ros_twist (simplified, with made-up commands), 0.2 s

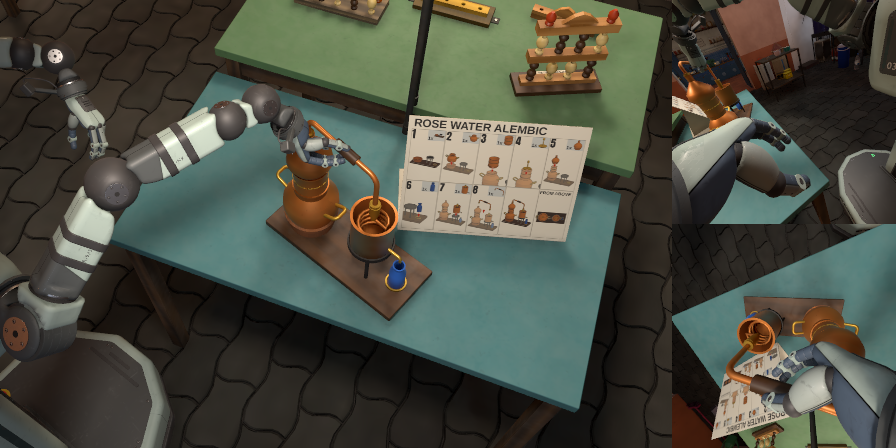R 670 -438 368, 58 -78 -24, -9 23 -97, 22, tips 13 18 105, 20 52 105, 5 55 105, -8 37 47. L 420 81 236, -50 -10 -86, -14 99 -3, 45, tips 13 -11 105, 20 -68 105, 5 -68 105, -8 -34 56. Base. Camera -2 -906 1427, 43 30 -85, 60 -80 1

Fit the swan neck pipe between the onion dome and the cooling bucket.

right_twist: {linear: {x: -0.072, y: 0.049, z: 0.019}, angular: {x: 0.00, y: 0.00, z: 0.00}}
right_gripper: {position: 0.040}
right_thumb: {thumb_x: 0.000, thumb_y: -0.038, thumb_z: 0.000}
right_index: {index_x: 0.000, index_y: 0.056, index_z: 0.000}
right_middle: {middle_x: 0.000, middle_y: 0.036, middle_z: 0.000}
right_ring: {ring_x: 0.000, ring_y: -0.013, ring_z: 0.025}
left_twist: {linear: {x: 0.000, y: 0.000, z: 0.000}, angular: {x: 0.00, y: 0.00, z: 0.00}}
left_gripper: {position: 0.045}
left_thumb: {thumb_x: 0.000, thumb_y: 0.000, thumb_z: 0.000}
left_index: {index_x: 0.000, index_y: 0.000, index_z: 0.000}
left_middle: {middle_x: 0.000, middle_y: 0.000, middle_z: 0.000}
left_ring: {ring_x: 0.000, ring_y: 0.000, ring_z: 0.000}
cmd_vel: {linear: {x: 0.000, y: 0.000}, angular: {z: 0.00}}
